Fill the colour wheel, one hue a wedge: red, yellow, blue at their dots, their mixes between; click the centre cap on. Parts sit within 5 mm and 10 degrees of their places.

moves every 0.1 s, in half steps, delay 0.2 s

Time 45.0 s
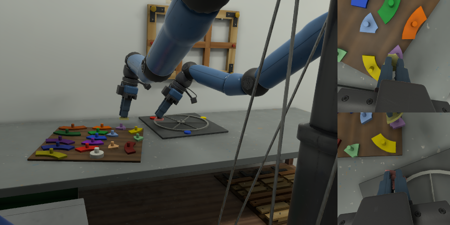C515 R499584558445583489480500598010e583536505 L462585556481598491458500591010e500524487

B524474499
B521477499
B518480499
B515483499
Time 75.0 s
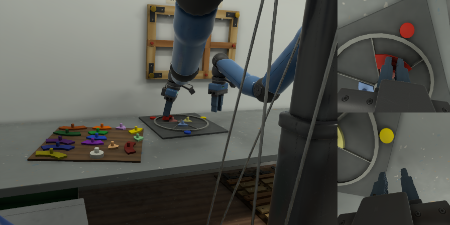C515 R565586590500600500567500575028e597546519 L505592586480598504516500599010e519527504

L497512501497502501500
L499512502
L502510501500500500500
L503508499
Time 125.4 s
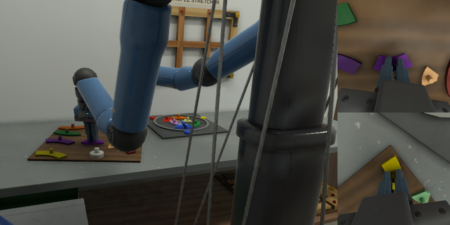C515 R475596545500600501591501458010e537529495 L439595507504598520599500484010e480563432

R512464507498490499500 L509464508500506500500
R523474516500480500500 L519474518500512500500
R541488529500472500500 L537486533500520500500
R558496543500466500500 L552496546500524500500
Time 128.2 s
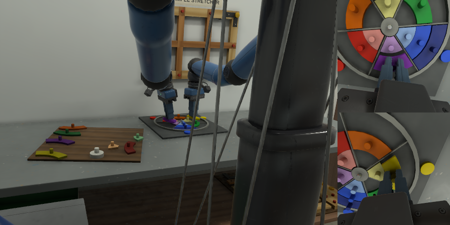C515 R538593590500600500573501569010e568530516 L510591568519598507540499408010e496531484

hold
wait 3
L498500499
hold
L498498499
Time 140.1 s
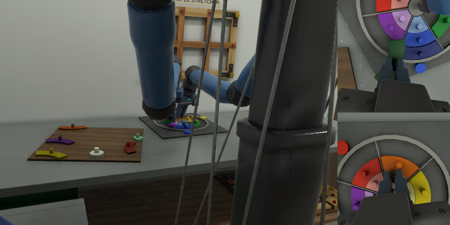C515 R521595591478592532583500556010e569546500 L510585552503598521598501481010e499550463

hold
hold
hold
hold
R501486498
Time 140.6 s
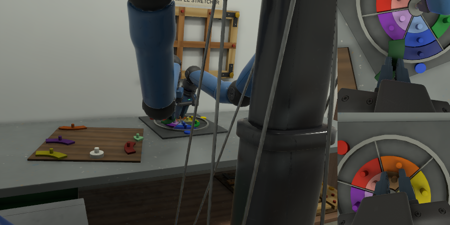C515 R521595591478592532583500556021e569546500 L510585552503598521598501481010e499550463

R500472500
R500462500
R501460498
R509466492500506500500
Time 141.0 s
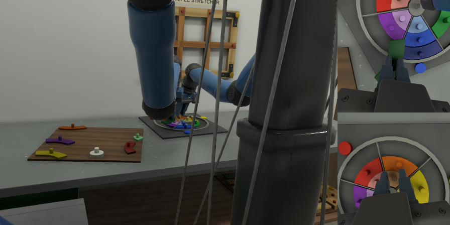C515 R521590591478592532583500556021e569546500 L510585552503598521598501481010e499550463

R523476484500512500507
R543488469501516498500
R560496456500520500500
R572500447500522500500
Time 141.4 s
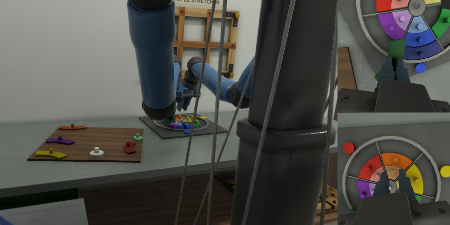C515 R524585588480592534586500551023e570547499 L510585552503598521598501481010e499550463

R579500444498522499500
R582500441498522499500
R582500441500524500500 L502500501
R581500440500524500500 L510500506
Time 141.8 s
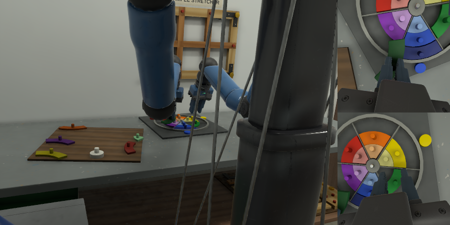C515 R543584575487592537594500534028e580558484 L510585552503598521598501481010e499550463

R582500441498522499500 L522498510500498500500
R581502443498522499500 L542498520
R581502443500522500500 L559500530
R575502446500522500500 L571500537
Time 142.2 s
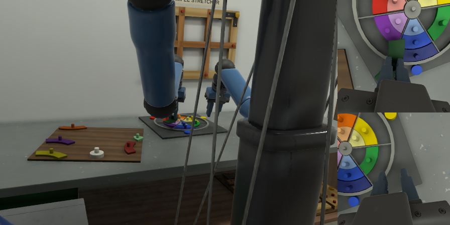C515 R558584563492592538598500520028e586562474 L514585553503598520598501482010e500549464

R567500451498522499500 L576498540501500498500
R549500464499518497500 L578498541
R531500479501514498500 L578498541501498498500
R515500490500508500500 L573500538
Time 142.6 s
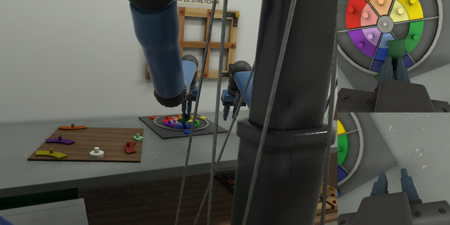C515 R575584552499592539600500502028e592565459 L532585563504598520598500482010e510539474

L563500534
L548506525
L530514515
L515522506
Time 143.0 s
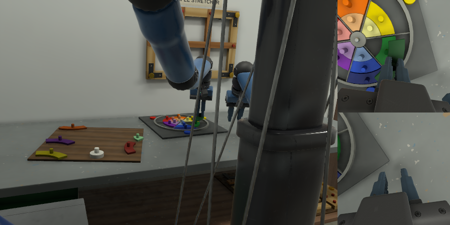C515 R577584550501592539600500499028e593565457 L545586570504598520599500483010e516530481

L503526502
L498522499
L498516499
L500510500
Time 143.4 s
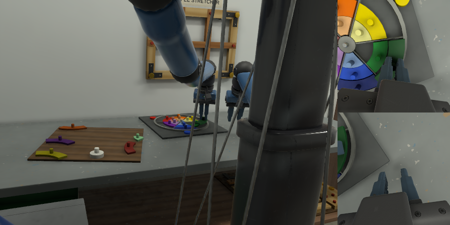C515 R577584550501592539600500499028e593565457 L548591571504598521599500483010e519525484

hold
hold
hold
L499504497
L499508497
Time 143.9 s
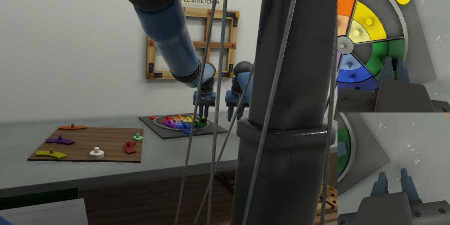C515 R577585550501592539600500499028e593565457 L548593571504598521599500483010e519525484

L498510499
L498510499
L500508500
L500504500500500500511
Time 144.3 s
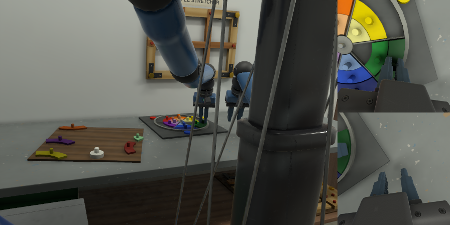C515 R577584550501592539600500499028e593565457 L547594571504598521599500483010e519525484

hold
hold
hold
hold
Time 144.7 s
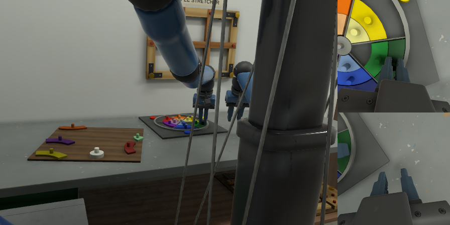C515 R577585550501592539600500499028e593565457 L547595571504598521599500483010e519524484

hold
L500498500
L500486500
L500472500
L501464498
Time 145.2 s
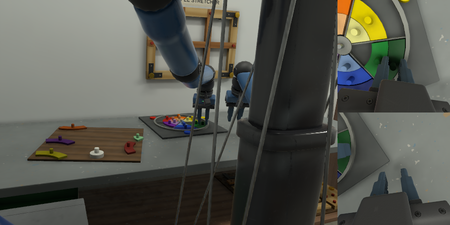C515 R577585550501592539600500499028e593565457 L547594571504598520599500483021e519525484

L498462499
L491468499499498502500
L479476500497496501507
L462488499497494501500
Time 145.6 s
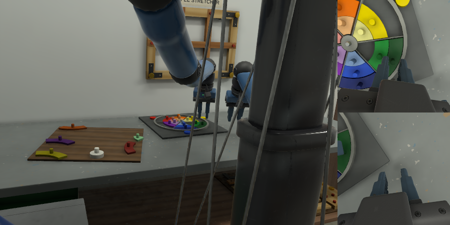C515 R577584550501592539600500499028e593565457 L546587571503598520599500483021e518526483

L445496498497492501500
L433500496497490501500
L425500494497492501500
L421502493496492500500
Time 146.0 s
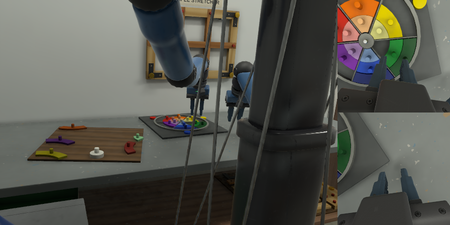C515 R577585550501592539600500499028e593565457 L538585570502598519599500488028e515528483

R498500499 L419500492496490500500
R489500496498504499500 L418500490497490501500
R473500491498506499500 L415500488497492501500
R451500485497508501500 L411500486496492500500
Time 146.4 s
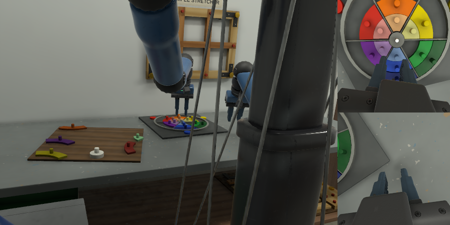C515 R576585550501592539600500498028e593565457 L520585569501599516600500495028e507533481

R430500481495510501500 L411500483496492500500
R415500476496510500500 L410500480496492502500
R407500474496510500500 L408500479496492502500
R405500473495510501500 L406500475496490500500
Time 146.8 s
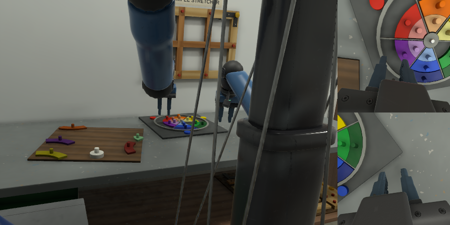C515 R561585546504593536600500491028e590565460 L498585565500599513600500502028e496538478

R405500473495510501500 L406500471496490500500
R405500473495510501500 L405500468497492501500
R403500472495510501500 L405500464497492501500
R404498474495510501500 L406500459496492500500
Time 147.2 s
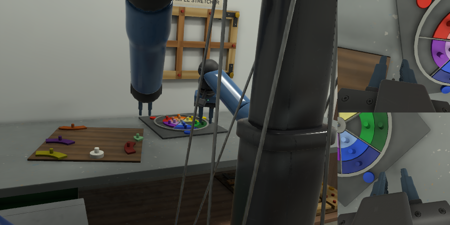C515 R540585540506595532598499483028e582563465 L477585559499599511600500509028e486541474

R404498474494510503500 L407500458496490500500
R405500473495510504500 L406500455497490501500
R405500473496510502500 L406500450497492501500
R403500472495510501500 L409500445496492500500
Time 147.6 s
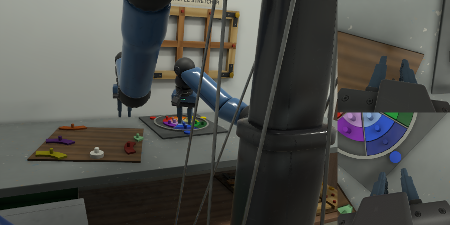C515 R522585535508596528597499476028e573561469 L459586551499600508599500515028e480543471

R403500472495510501500 L412500440496492500500
R404500474495510504500 L415498439497492501500
R406498475495510504500 L417500436496490500500
R413498475496510502500 L423500433496490500500
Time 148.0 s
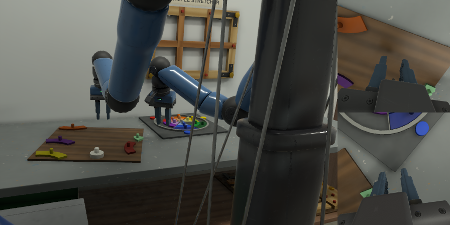C515 R501585529509597524595499468028e560556473 L439585539499600506598500521028e472546465

R423500476496510502500 L426500432497492501500
R443500483495508504500 L431500428496492500500
R465498489496506502500 L435498428496492500500
R484498495499504502500 L444498433496492500500
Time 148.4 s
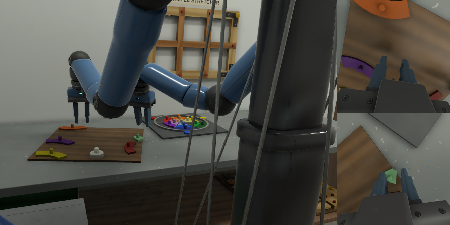C515 R482585524509597520592499461028e547548475 L422586524499600503596500527028e465548458

L456500440497490498500
L470500455498492499500
L480500470497494501500
hold
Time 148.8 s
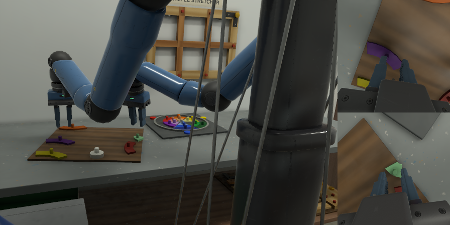C515 R479585523509598519591500458028e543545476 L410586509500600501594499534028e460550450

R500500500 L498500496
hold
hold
R500512500 L500512500
R501528498 L500528500
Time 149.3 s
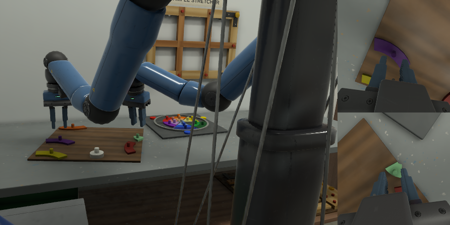C515 R479585523509598519591500458028e543545476 L409586507500600500593500536028e460550450

R501540498 L500540500
R498542499 L500542500500502500500
R501534498 L500536500
R501524498 L500526500
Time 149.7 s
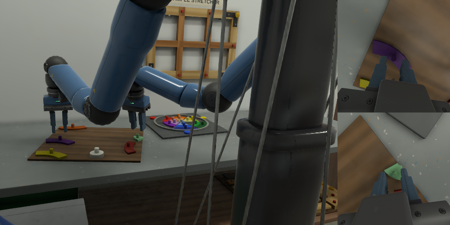C515 R479591523509598519591500458028e544546475 L409591507500600500593500536028e461551449

R500512500 L500512500
R500504500
hold
R501500498500500500472 L500498500500500500472
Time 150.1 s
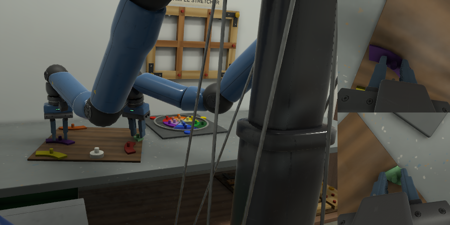C515 R479596523509598519591500458028e545546475 L409597507500600500594500535028e461552448

hold
hold
R500498500
hold
hold
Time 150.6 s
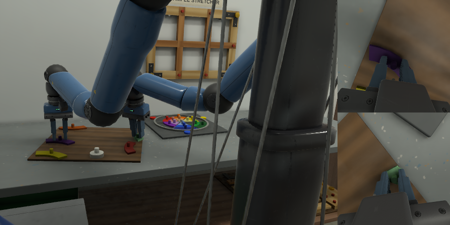C515 R479597523509598519591500458013e545546475 L409597507500600500594500535020e461552448

R500498500 L500498500
R500486500 L500484500
R500470500 L500470500
R500460500 L501460498
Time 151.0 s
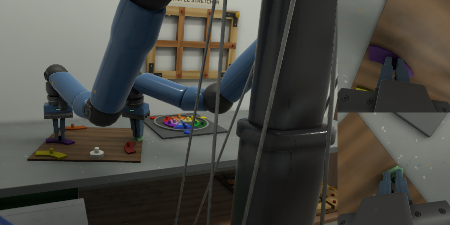C515 R479596523509598519591500458010e545546475 L409597507500600500594500535010e461552448

R502458501 L502456501500498500500
R509462508 L508464509500490500500
R522472517498498499500 L517474522500480500500
R537488533498490499500 L530486536500472500500
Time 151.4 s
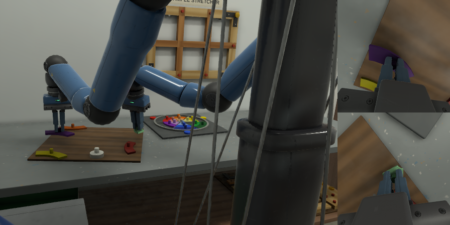C515 R479588523509598519591500458010e544546476 L409588507500600500593500536010e460551449

R551498548500480500500 L543496553500466500500
R562500557500472500500 L556500563500462500500
R566498561500466500500 L563500567500462500500
R568500562500464500500 L569498565501462498500
